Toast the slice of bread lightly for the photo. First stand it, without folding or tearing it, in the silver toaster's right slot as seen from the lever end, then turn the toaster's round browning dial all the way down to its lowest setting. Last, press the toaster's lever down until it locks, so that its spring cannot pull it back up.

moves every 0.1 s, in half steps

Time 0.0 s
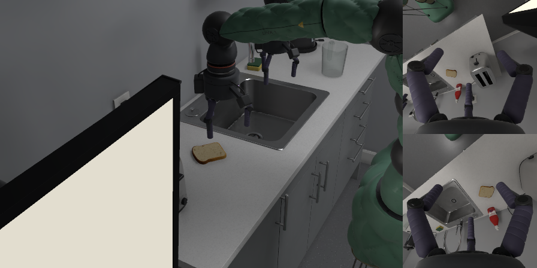C532 R549658578500600500446500416102e635578577 L507647492500600500446500416102e584574452

R504498501500500500491 L504496501
R487518510498506503500
R463552523495516506484
R441582536493524510500
R429598542492528511487
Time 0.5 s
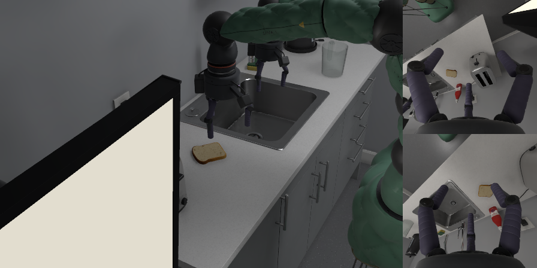C532 R542667582497600497438496421084e630581578 L507647492500600500446500416102e584574452

R427600545492528514500
R426600542492528514492
R429598542492528514500
R427598541492530514492
R428600544492530514500
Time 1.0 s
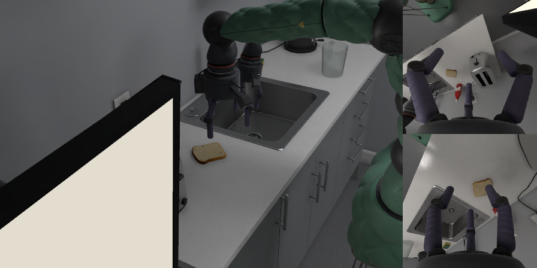C532 R526690591487599493424485437067e615594585 L507647492500600500446500416102e584574452

R428600544492530514492
R428598544494530515500
R426598542494530515493
R425598544494530515500
R425598544492528514492
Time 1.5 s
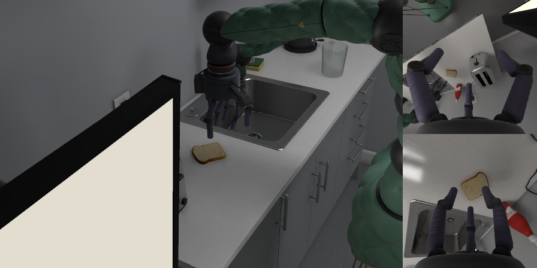C532 R509712601476597491414475456052e602611590 L507647492500600500446500416102e584574452

R427598545492528514500
R427598545492528514492
R428600544494530515500
R426598542494530515500
R442576534496524512500
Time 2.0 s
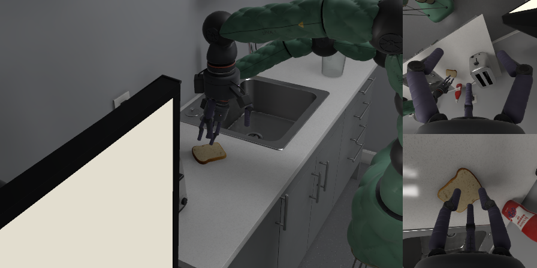C532 R493734610466594491409465477040e591636593 L507647492500600500446500416102e585574452

R467542521497514508500
hold
hold
hold
R503498500
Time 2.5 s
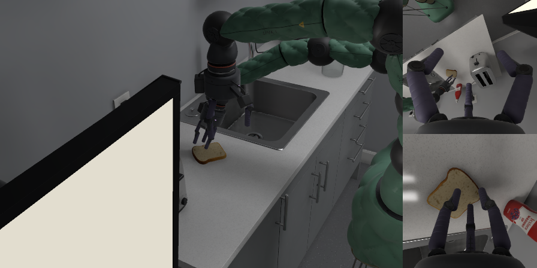C532 R490737612464593492409463481040e588643593 L507647492500600500446500416102e585574452

L502498501
hold
R504494501
R504494501
hold
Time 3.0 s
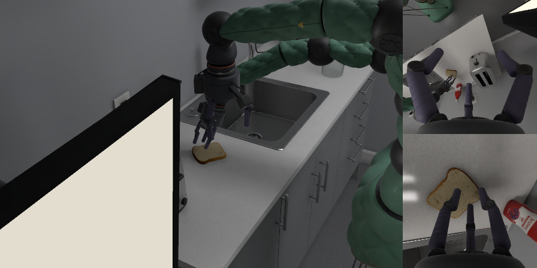C532 R490737612464593492409463481040e588643593 L507647492500600500446500416102e584574452

hold
R503500500 L506502502500502503493
R503516500 L518530509507516510500
R503536500 L534564518516532522488
R504544501 L547588525523544530500
R504538501 L550594527525550536484
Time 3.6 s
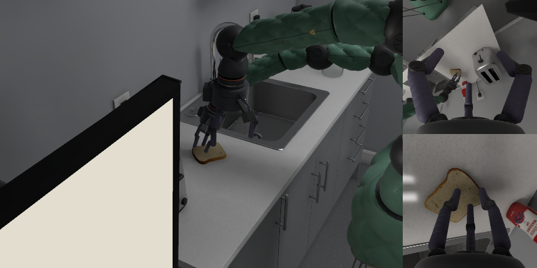C532 R490743612464593492409463481040e588647593 L510657494491599508434500425097e591573449

R504520501 L550594527526552539500
R504508498 L548590526525552541495
R510500483 L545584523523548540500
R516500465 L540576523519544539495
R521498451500502500500 L534564518513536537500
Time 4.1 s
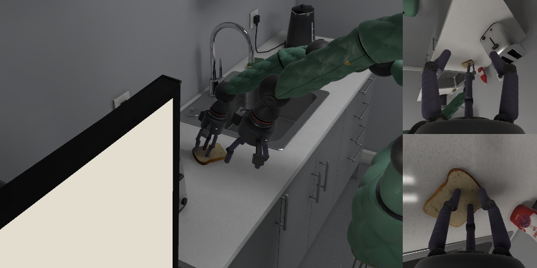C532 R491746610463593492409463481040e588648593 L520677500471590532412489453078e601573444

R521496448500506500500 L528550513506528532500
R521496448500510500500 L524540511501522528500
R521498451501510498500 L523534510500518527500e506518505
R521498451500510497500 L521534508498516526496
R522498454500512497500 L520534507497514525500
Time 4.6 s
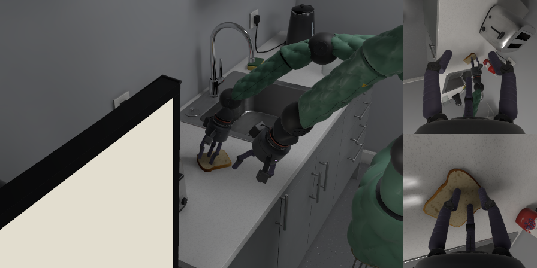C532 R495746599464593495408463486040e589640589 L524687503459582540410470469074e604576445

R521496456500514497500 L521534506492512524500
R521496456500514497500 L520534507492510524500
R519498457500514497500 L521534508491510526500
R518498456500516497500 L520534510491510526496
R520498453500516497500 L523538510488510526500
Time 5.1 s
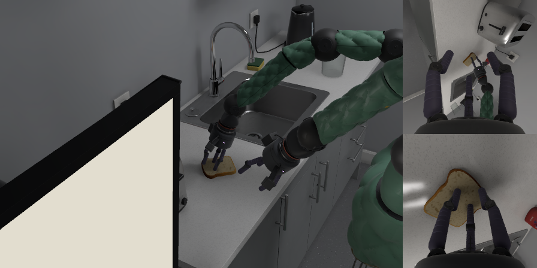C532 R498746589465594498406465496040e589636584 L528695504447575540415452478070e617590447

R523498450500518497500 L526542509487510528500
R522498447500518497500 L526546509486510529500e566590515
R523498445500520497500 L524546508486510529495e556582515
R525496443500520497500 L526550509484510528500e510546513
R526498442501520496500 L526550512484512528500e466514512
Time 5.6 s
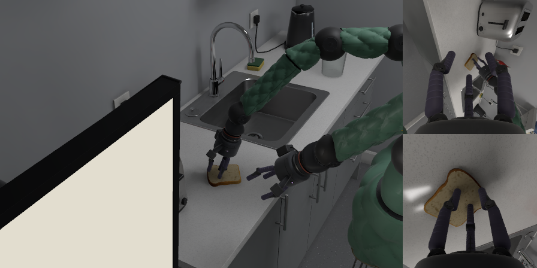C532 R503746578467594503406467510040e590632577 L533705506435567536426433491064e629607450

R524498441501520496500 L528552516486512529500e429494515
R526500442500520497500 L529550514487512528495e408492519
R526498445498520496500 L530548513488512526500e394496526
R526498445498518496500 L529546511488512523500e383504530
R525498446498518496500 L528546513488512523500e375516534
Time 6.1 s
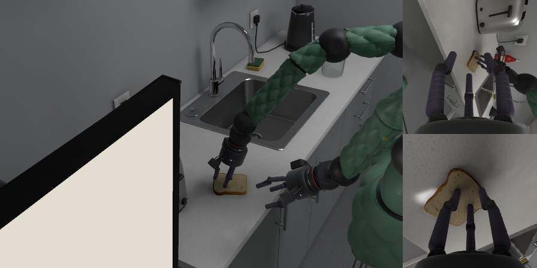C532 R508746565471595507408470524040e591630569 L538716509426557536440420505059e610605454

R525498443500518497500 L526548512488512523496e371534536
R525498443500520497500 L526548512489514522500e374552536
R527498440498520496500 L527550510490514520500e377562531
R527498440498520496500 L528550513491516518500e385580527
R529498437498522496500 L523554512494514518500e395594517
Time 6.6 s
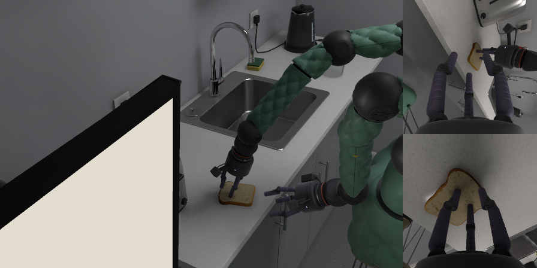C532 R512746554474596511411472536040e592629561 L543726511422549539453413516055e583615461

R532498434498522496500 L522556511498514519500e406608502
R533498429498524496500 L517558508501510518497e419618495
R533498425497522498500 L512556507506508519500e429626485
R536498422497518498500 L506558505509504522500e451630479
R533498425498512499500 L503560502513504522500e465640467
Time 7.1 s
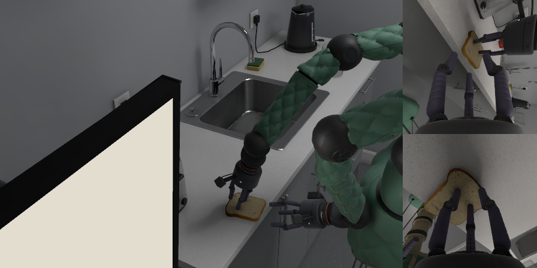C532 R519746537479597513418475552040e593628551 L546741513419536546469407519053e566640460

R529498434 L504560501517504525500e487644460
R520498453 L504562501517504528500e501644461
R513498475 L503562502519506529500e518642466
L505552504517506525500
L504530501
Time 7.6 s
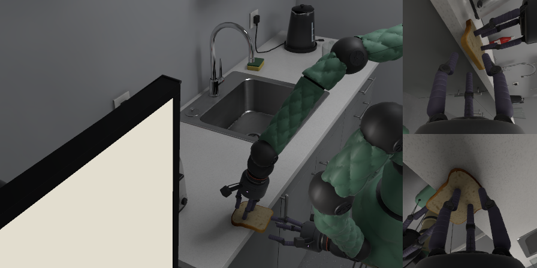C532 R523746527479597514420475554040e595627545 L545754514416513552489401507052e566671452

R503496500 L504510501
hold
hold
hold
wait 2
L504494501
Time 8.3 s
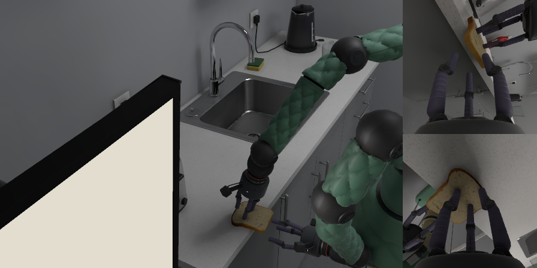C532 R523746527479597514420475554040e595627545 L546756514416511553491401506052e567674451

hold
hold
hold
R505472504 L498496503
R507446510 L491496508e483500512
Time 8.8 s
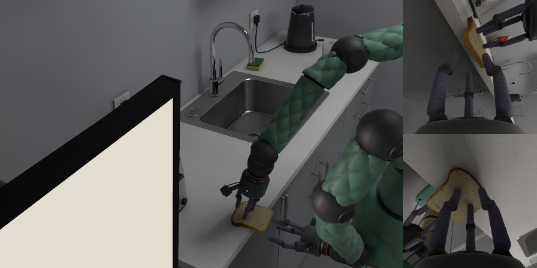C532 R523744528479597514419475554040e595627545 L546756514416511553491401506052e567673451

R521426536 L487494510e478500516
R536424562 L488494513e474502518
R551430585 L486494512e472502517
R557430595 L488494513e474502518
R560434600 L486496512e477502518
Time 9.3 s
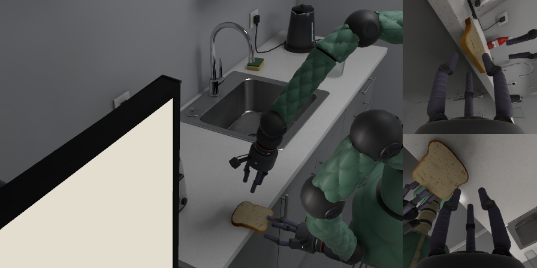C532 R531729542479597513420475554040e604613554 L542755517416511553491401506052e562673455

R560432600 L487496510e478498516
R560434600 L484494511
R560436600 L487496510
R559434601 L486494512
R554436595 L487492510499500502480
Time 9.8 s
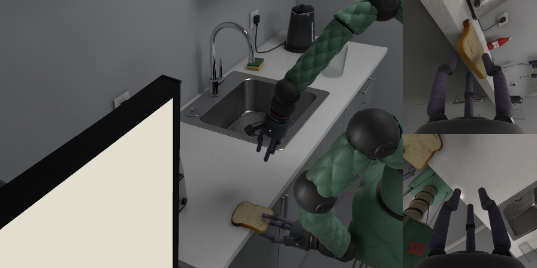C532 R544715564479597513420475554040e620600568 L539755519416511553491401506052e558672458

R540454567 L491482508
L498470503
L502472501
hold
L501494498502500501500
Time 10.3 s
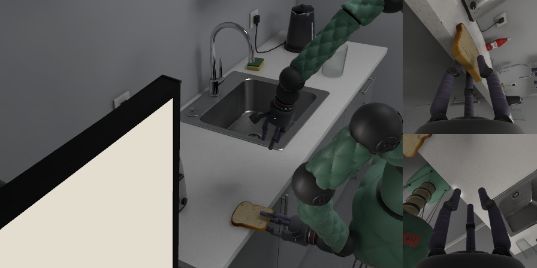C532 R547711570479597513420475554040e627596572 L538751520416510553491401506032e557668460

L503498500502500501483
hold
hold
L503496500500500500497
hold
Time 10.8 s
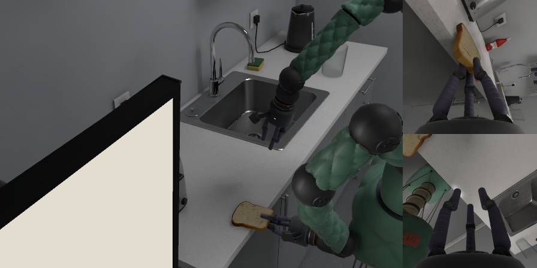C532 R547711570479597514420475554040e627596572 L538751520416510553492400506014e557669460

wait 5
R504496501
hold
hold
L496480505488498483500
L491464506476496465500
L488450509467496451500
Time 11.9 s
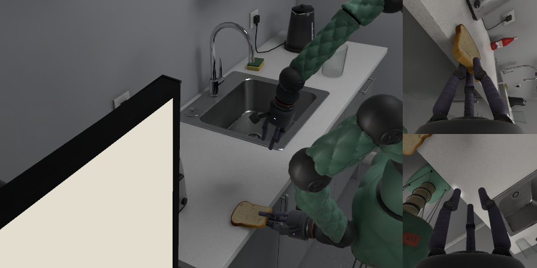C532 R547711570479597514420475554040e627596572 L536749520417520552483402511014e556660463

L491446508467496448500
L490438510469500447500
L487426510477500448500
L483410512487500450500
L481398516498498456500
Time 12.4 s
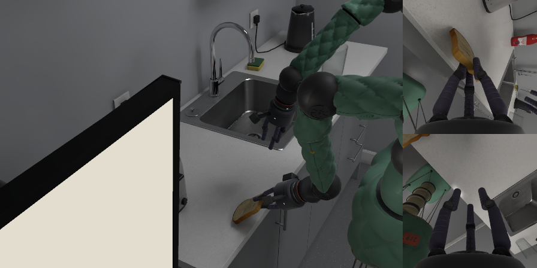C532 R547711570479597514419475554040e627596572 L533733523434562543446421529014e559617471

L473388520508494459500
L466386522515490459500
L455386524522484457500
L449390525526480455500
L446400522522478457500
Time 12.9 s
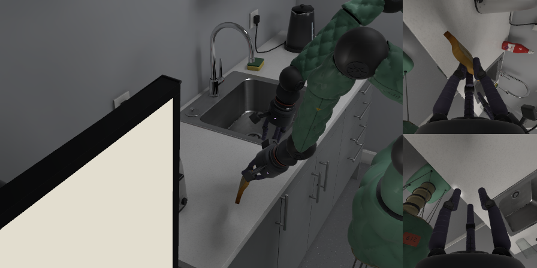C532 R547711570479597514420475554040e627596572 L526712527450573546424437516014e574590462

L448414519518478459500
L450424517517478460500e498462489
L444424518514472458500e482464497
L436420519509464454500e475468507
L430414523506458452500
